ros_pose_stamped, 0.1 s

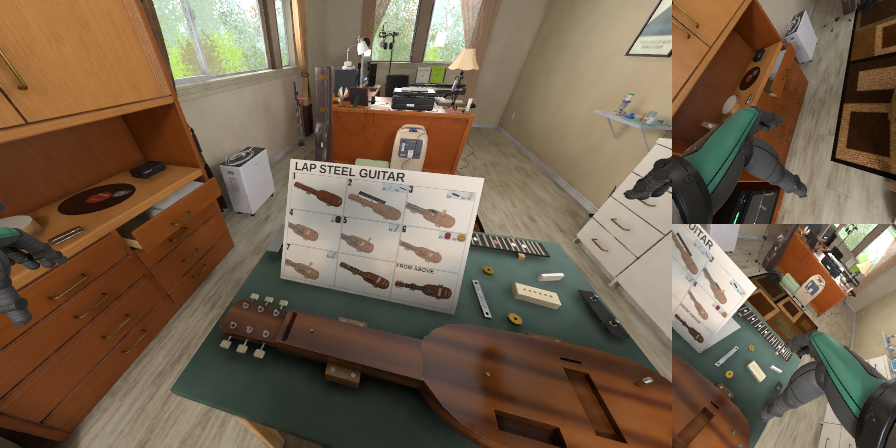R 376 -436 1130, 0 0 -100, 100 1 0, 96, tips 15 -12 123, 21 106 124, 4 106 125, -13 107 122, -28 104 102. L 364 452 1009, 1 -1 -100, -88 -47 0, 96, tips 15 12 123, 21 -106 124, 4 -106 125, -13 -107 122, -28 -104 102. Base. Head 0 30. Camera 153 0 1292, 79 0 -62, 0 -100 0
right_pose: {position: {x: 0.3757, y: -0.4363, z: 1.1301}, orientation: {x: -0.704, y: -0.711, z: 0.000, w: 0.000}}
right_gripper: {position: 0.0960}
right_thumb: {thumb_x: 0.0150, thumb_y: -0.0121, thumb_z: 0.1231}
right_index: {index_x: 0.0211, index_y: 0.1056, index_z: 0.1242}
right_middle: {middle_x: 0.0040, middle_y: 0.1063, middle_z: 0.1253}
right_ring: {ring_x: -0.0125, ring_y: 0.1067, ring_z: 0.1216}
right_little: {little_x: -0.0281, little_y: 0.1044, little_z: 0.1022}
left_pose: {position: {x: 0.3643, y: 0.4517, z: 1.0086}, orientation: {x: 0.858, y: -0.514, z: 0.005, w: 0.000}}
left_gripper: {position: 0.0960}
left_thumb: {thumb_x: 0.0151, thumb_y: 0.0120, thumb_z: 0.1231}
left_index: {index_x: 0.0211, index_y: -0.1057, index_z: 0.1242}
left_middle: {middle_x: 0.0040, middle_y: -0.1062, middle_z: 0.1253}
left_ring: {ring_x: -0.0125, ring_y: -0.1069, ring_z: 0.1216}
left_little: {little_x: -0.0282, little_y: -0.1044, little_z: 0.1022}
base: {forward: 0.0000, left: 0.0000, turn_left: 0.000}
head: {pan: 0.000, tilt: 0.524}

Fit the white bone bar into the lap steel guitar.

right_pose: {position: {x: 0.3824, y: -0.4311, z: 1.1280}, orientation: {x: -0.696, y: -0.718, z: -0.003, w: 0.003}}
right_thumb: {thumb_x: 0.0149, thumb_y: -0.0120, thumb_z: 0.1231}
left_pose: {position: {x: 0.3644, y: 0.4517, z: 1.0085}, orientation: {x: 0.858, y: -0.514, z: 0.004, w: 0.000}}
left_thumb: {thumb_x: 0.0150, thumb_y: 0.0120, thumb_z: 0.1231}
left_middle: {middle_x: 0.0039, middle_y: -0.1062, middle_z: 0.1253}
left_ring: {ring_x: -0.0126, ring_y: -0.1069, ring_z: 0.1215}
base: {forward: -0.0001, left: -0.0001, turn_left: 0.000}
